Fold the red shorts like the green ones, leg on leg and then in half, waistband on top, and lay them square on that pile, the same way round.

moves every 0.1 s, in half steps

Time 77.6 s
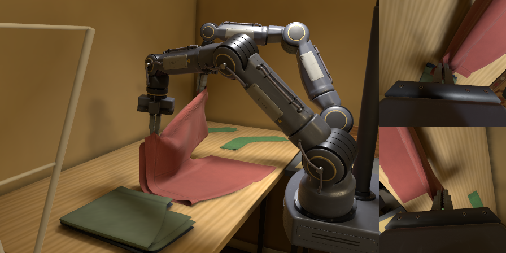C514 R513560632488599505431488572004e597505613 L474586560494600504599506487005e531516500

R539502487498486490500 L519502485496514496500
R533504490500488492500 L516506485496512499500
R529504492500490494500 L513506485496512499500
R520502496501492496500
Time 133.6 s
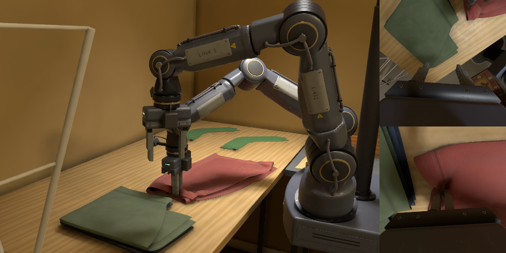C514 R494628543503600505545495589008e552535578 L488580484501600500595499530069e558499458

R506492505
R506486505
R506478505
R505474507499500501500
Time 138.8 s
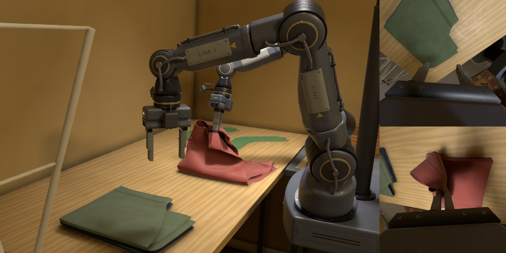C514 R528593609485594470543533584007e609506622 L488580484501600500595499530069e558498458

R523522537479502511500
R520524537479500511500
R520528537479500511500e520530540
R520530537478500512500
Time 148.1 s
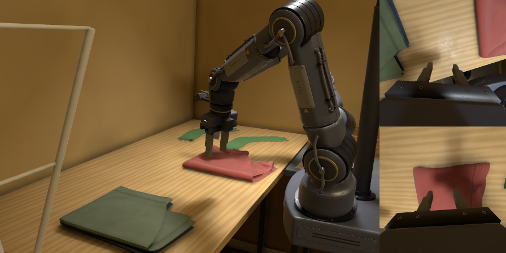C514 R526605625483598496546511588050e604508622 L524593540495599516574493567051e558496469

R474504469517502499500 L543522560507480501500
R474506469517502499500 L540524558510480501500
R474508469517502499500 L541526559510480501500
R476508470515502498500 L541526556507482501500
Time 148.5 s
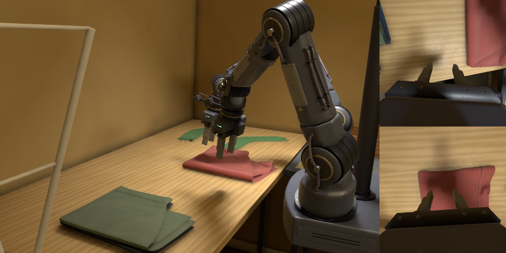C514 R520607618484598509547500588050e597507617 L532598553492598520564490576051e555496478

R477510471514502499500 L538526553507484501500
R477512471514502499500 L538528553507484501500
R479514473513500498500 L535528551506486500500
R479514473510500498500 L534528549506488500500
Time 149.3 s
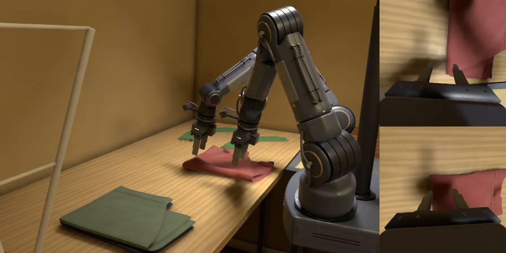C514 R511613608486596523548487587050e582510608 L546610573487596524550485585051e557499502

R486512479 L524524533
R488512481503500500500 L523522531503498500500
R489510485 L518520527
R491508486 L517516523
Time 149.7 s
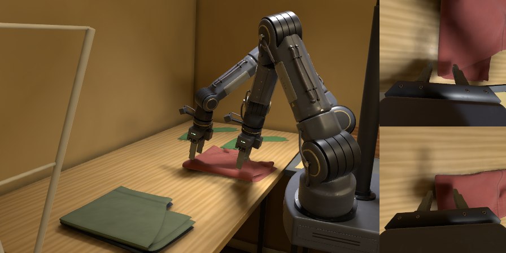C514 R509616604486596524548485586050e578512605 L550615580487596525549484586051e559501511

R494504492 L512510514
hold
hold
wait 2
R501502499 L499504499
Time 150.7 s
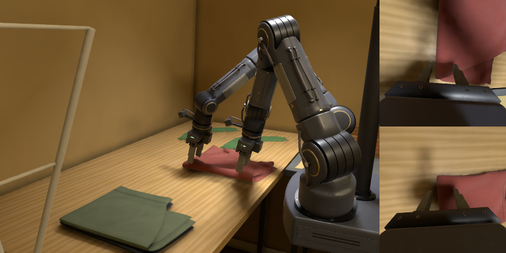C514 R508620604485596524548486586053e575514605 L550620581486596525548485586051e559503516

R500522500499498501500 L494522497
R500518500 L496518499499500501500
R500512500499500501500 L497512500
R501506499 L500506497
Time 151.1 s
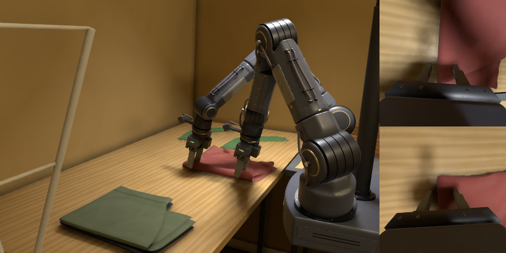C514 R507624604485596523548487587053e574515605 L549623581485596523549487586054e559505520

hold
hold
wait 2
R500500500 L500502500
R500502500
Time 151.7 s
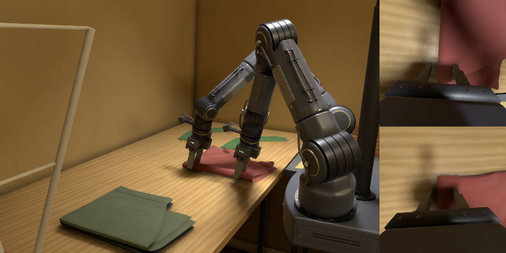C514 R507624604484596522548488587053e574516605 L548624581485596523549487586054e559505520

R501504499 L501504499
R501504499 L501504499
R501504499 L501504499
R501504499 L501504499
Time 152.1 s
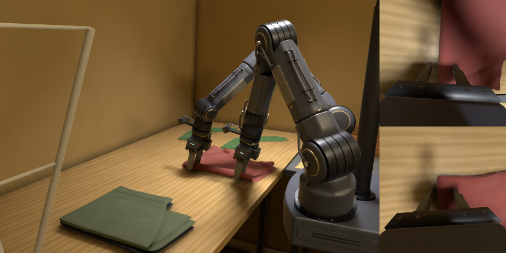C514 R507626604484596522548488587053e573516605 L548625581485596523548487586054e559506521

hold
R501502499 L501504499
R501504499 L501504499
R501504499 L501504499
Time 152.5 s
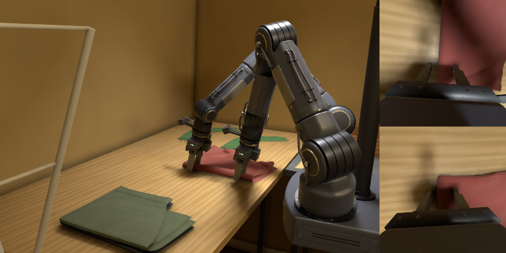C514 R507627604484596522548488587053e572517605 L548626581485596523549487586053e559506522

R501504499 L501504499
R501502499 L501504499
R501504499 L501504499
Re499506510
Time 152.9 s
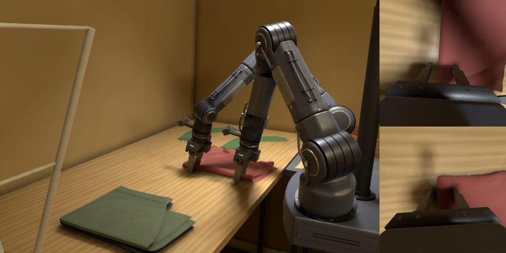C514 R507627604484596522548488587053e572517605 L548627581485596523549487586053e559507522

hold
hold
R501500499
hold
R501500499497500500500 L501500499499498501500
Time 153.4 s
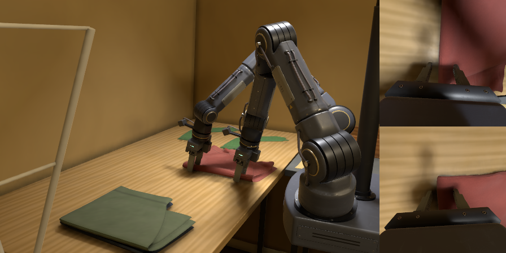C514 R508628604484596522548488587053e572517606 L548627581485596523548487586054e559507523

R501500499496498502500 L501500499494498503500
R501500499494498503500
L501502499
R501502499
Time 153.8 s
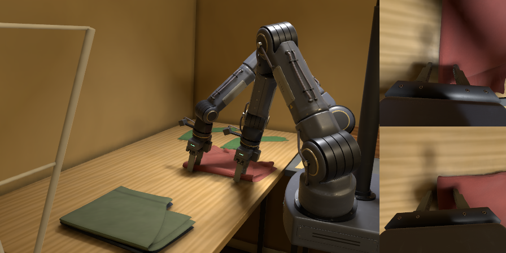C514 R508627604483597520547491588053e573517607 L548628581484596521548489587053e560507524

L501502499
R501502501500500500495 L503502500500500500495
R503502503501500499500 L503502503
R506502505504502498489 L504500504501500499489
R504502504 L506500505504502498500
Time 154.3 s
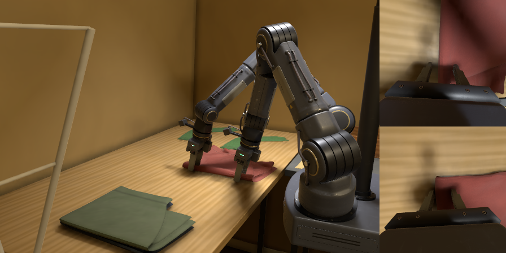C514 R508628605484596521548489587042e573517607 L549628582484596521548489587047e560507524

R504502504503500500493 L504502504504502498489
R505502507503500497500 L504502504
R504502504503502497493 L504502504504500498493
R505502507506502497500 L504500504506502497500
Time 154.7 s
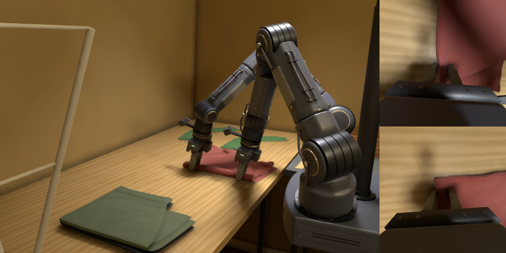C514 R508627606485596523548486587030e572517606 L550628583486596525548485586029e560507524

R506502505507502498493 L503502503506502497494
R505502507508502497500 L503502506506502497500
R506502508510502495492 L506502505507502495493
R506502508511502494500 L506500505510502495500
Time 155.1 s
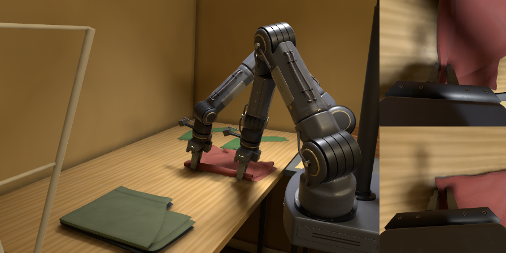C514 R509627607488595529549481585018e571517604 L550628584489595529549480585019e558507523

R506504508512504492494 L506502505514504494494
R506502508514506494500 L506500505515504492500
R505502507514504494493 L506500505512504492493
R504500504510502495493 L504500504508504497493
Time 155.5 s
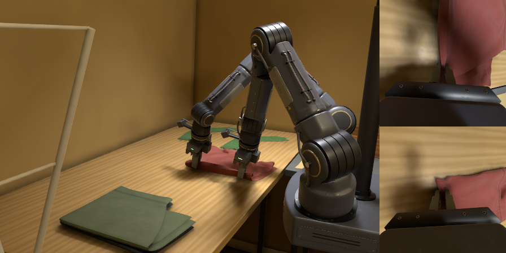C514 R510627608493593537550471582012e569518600 L551627585494592538550470581010e555507521

R502502504506502497494 L504502501504502498495
R503502503501500499494 L504502501501500499495
R501502501500500500494
hold
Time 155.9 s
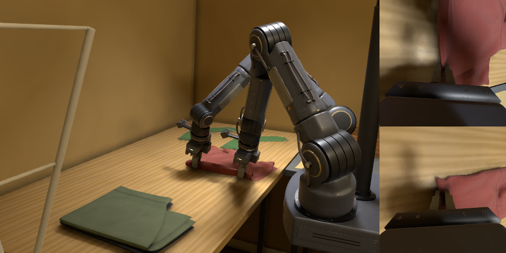C514 R510627608495592539550469581011e568518599 L551627585495592540550468581008e555507520

L504502501
hold
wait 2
L503502500
hold
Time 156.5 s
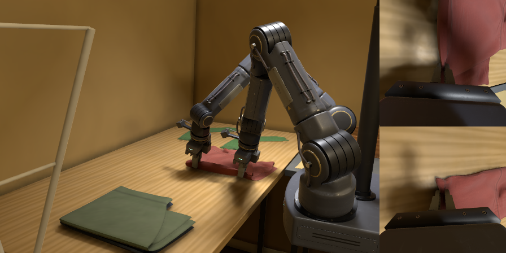C514 R510627608495592539550469581011e568518599 L551627586495592540550468581008e555507520

hold
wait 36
R502494504 L504496501
R502488504 L504488501
R502480504 L504482501
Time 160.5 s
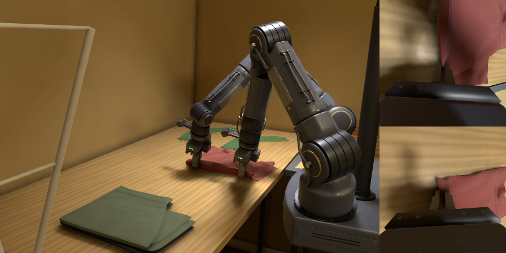C514 R510626609495592539550469581011e569518599 L551626586495592540550468581008e554507519

R501476501499500501500 L501478501
R500470500 L503472503
R499468501497498503500 L503470503499500501500
R497464503497498503500 L502464504
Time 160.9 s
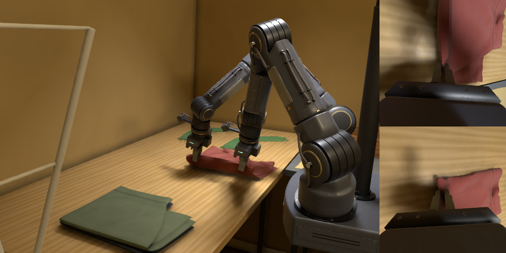C514 R510620609494592538550470581009e572515600 L551620586494592539550469581007e554505515

R499462504494498503500 L500462503499500501500
R499458504494498503500 L499460504497500500500
R499456504493498505500 L500458506497500500500
R496450504493498505500 L499452507496500502500
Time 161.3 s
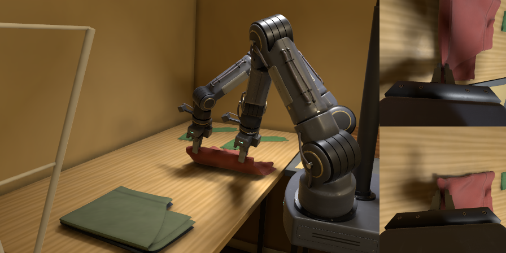C514 R510612610491594534549475583009e578511603 L551612588494593537550471581007e553503510

R493448507493498505500 L495446509
R488444510490498505500 L492444512497500503500
R485438513490498505500 L487440515497498503500
R482438516490498505500 L484438518496498502500
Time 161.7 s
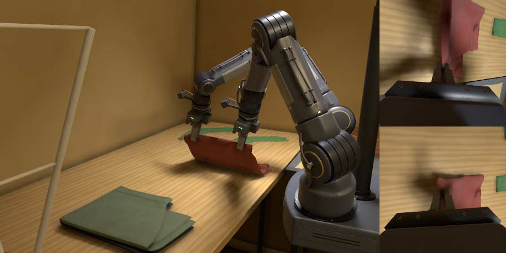C514 R507600613488595527549482585009e584508606 L549601590492593535550474582007e554501506

R480440517492498506500 L481438518496500502500
R477442517492498506500 L478442518497500503500
R478448515493498505500 L480450517497498503500
R475452515493498505500 L477452517
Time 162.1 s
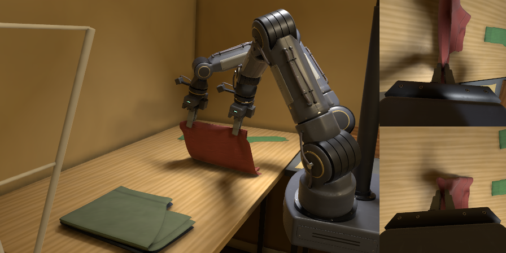C514 R503589617484596521548489587009e587507608 L544589594490594532550477583007e554501504

R475456515493498505500 L477456517497500500500
R474460514494498503500 L475460515497500500500
R474464514494498503500 L475464515
R474466514 L475466515499500501500
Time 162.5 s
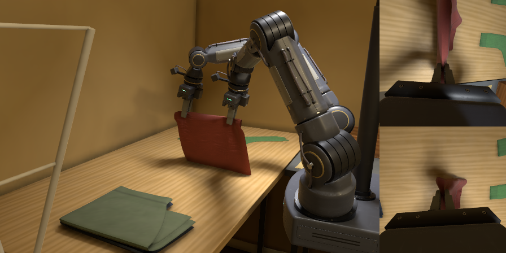C514 R497581620482597516547494588010e585509610 L539581598490595530550478584007e552502506

R475468515497500503500 L475470515
R475472513 L477472517499500501500e488512513
R475476513499500501500 L477476514e486512512
R476478511499498501500 L479478511
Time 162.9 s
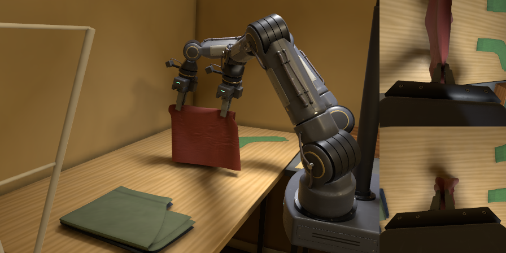C514 R492575623481597515547496588010e581512610 L534576602489595529550480584007e550504508

R483482509 L482484508
R490490505 L490488505
L497494500
hold
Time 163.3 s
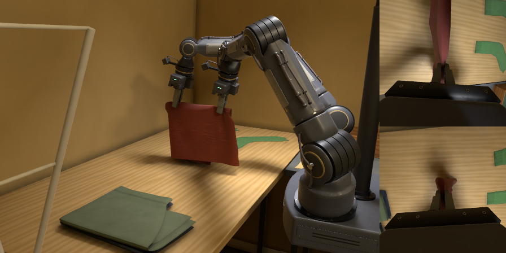C514 R489573625480597514546496589010e579514610 L531573603489595529550480584007e550505510

R503496497
hold
hold
hold
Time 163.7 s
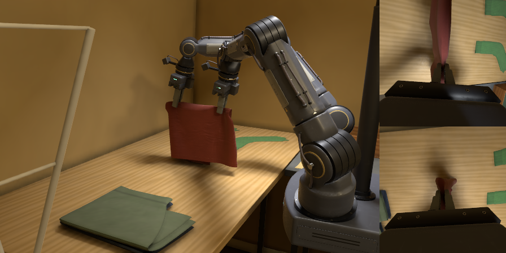C514 R489573625480597514546496589010e579514610 L531573603489595529550480584007e550505510

R501498499
hold
hold
hold
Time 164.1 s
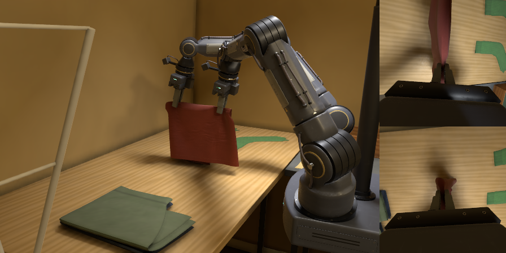C514 R489573625480597514546496589010e579514610 L531573603489595529550480584007e550505510

hold
hold
hold
hold
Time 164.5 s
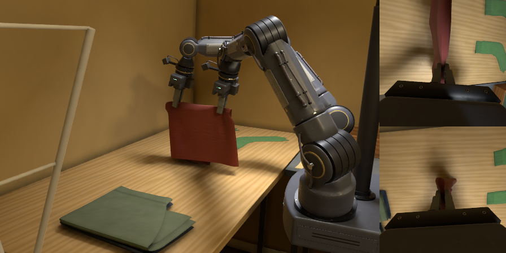C514 R489573625480597514546496589010e579514610 L531573603489595529550480584007e550505510

hold
hold
hold
hold
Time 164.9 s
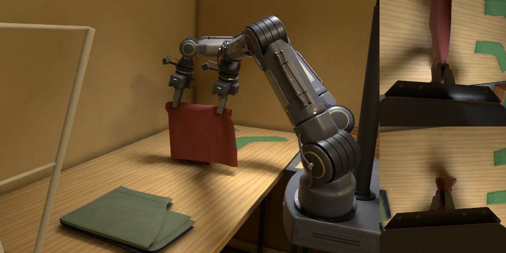C514 R489573625480597514546496589010e579514610 L531573603489595529550480584007e550505510

hold
hold
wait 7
B500502500
B500508500
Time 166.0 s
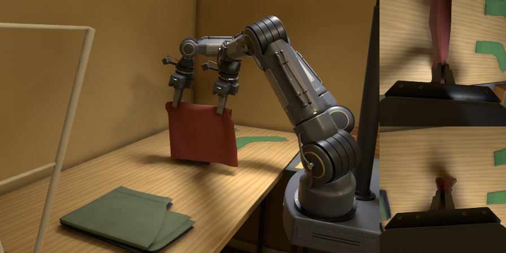C514 R489573625480597514546497589010e579514610 L530573603489595529550480584007e550505509

B500517500
B499528500
B499538500
B499547500
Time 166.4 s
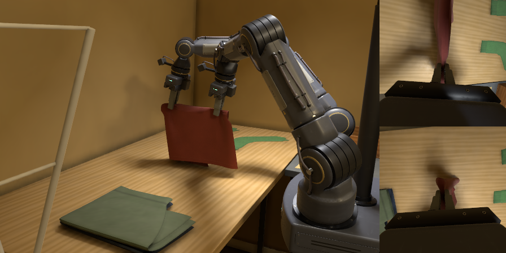C514 R484573613480597514546497589010e575514600 L526573591489595529550480584007e546505499

B499554500
B498560501
B498563501
B498568500
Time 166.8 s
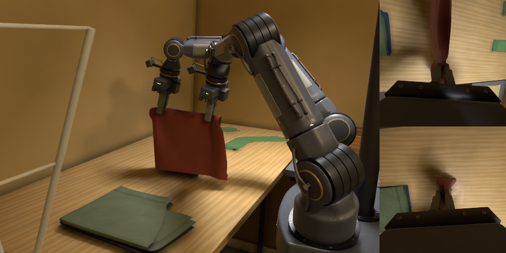C514 R475573589480597514546497589010e567514577 L517573567489595529550480584007e537505477

B498571500
B498570500
B499569501
B499568500
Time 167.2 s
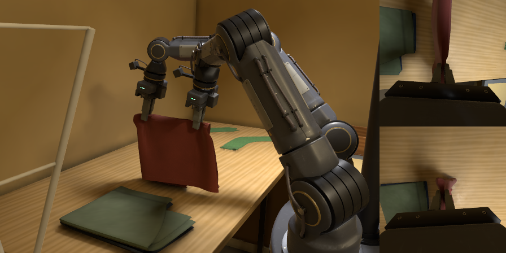C514 R465573560480597514546496589010e556514549 L506573539489595530550479584007e527505449

B499563500
B498560500
B498552501
B499545501
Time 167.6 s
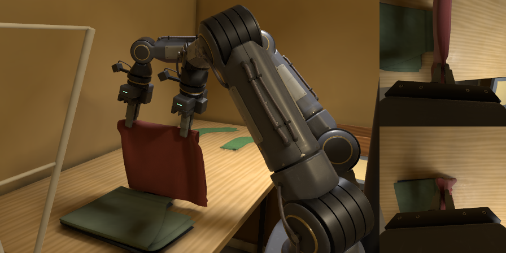C514 R456573537480597514546496589010e547514525 L498573516489595530550479584007e518505425

B499536500
B499527500
B499517500
B500507500
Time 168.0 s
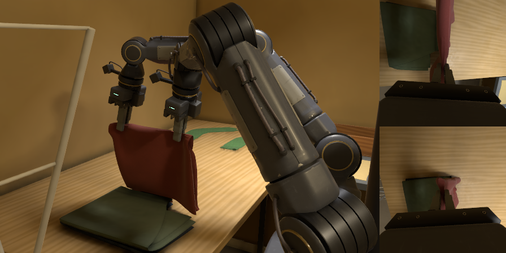C514 R453573528480597514546496589010e543514514 L494573506489595530550479584007e514505414

hold
hold
hold
hold
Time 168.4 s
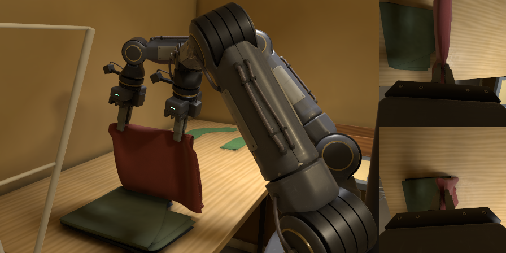C514 R453573529480597514546496589010e543514514 L495573507489595529550480584007e514505413

hold
hold
hold
hold
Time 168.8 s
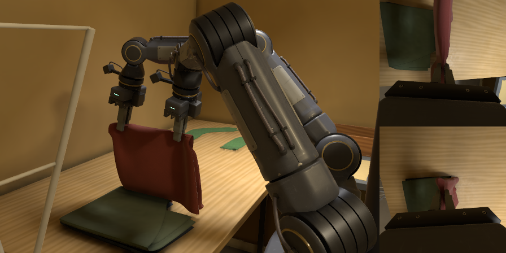C514 R453573528480597514546496589010e543514514 L495573507489595529550480584007e514505413

hold
hold
hold
hold
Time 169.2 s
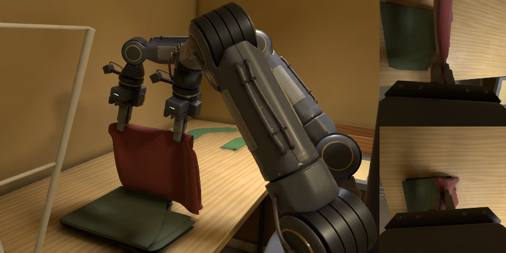C514 R453573528480597514546496589010e543514514 L495573507489595529550480584007e514505413

hold
hold
hold
hold
R498502493 L498502493
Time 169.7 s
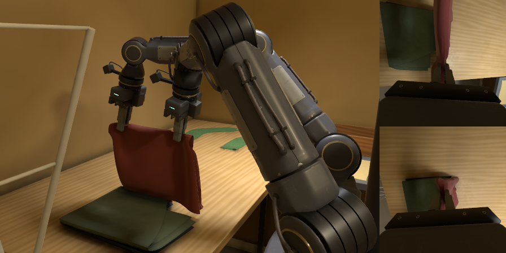C514 R453573528480597514546496589010e543514514 L495573507489595529550480584007e514505413

R495506487 L497506486
R494510483 L493510480
R492510479 L493510480
R490512478503500500500 L492512479
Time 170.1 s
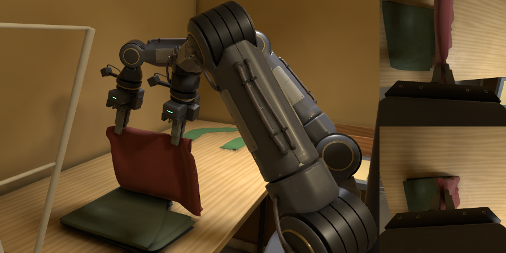C514 R451575526480597514546496589010e542514513 L493575504489595529550480584007e513504411

R492514476504502498500 L490514478501500499500
R490514475504502498500 L489516474
R489516474504502498500 L490516472503500500500
R487518472504500498500 L487518472503500500500
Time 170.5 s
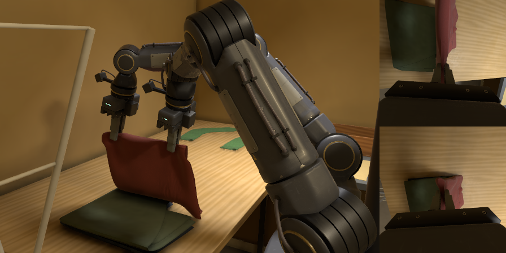C514 R449578521482597517547493588009e538515510 L491579499490595531550478584007e512503407

R487520469506502497500 L489520471503502500500
R486520471507502498500 L487520469504502498500
R487522469508502497500 L487522469
R487524469508502497500 L486524468503500497500
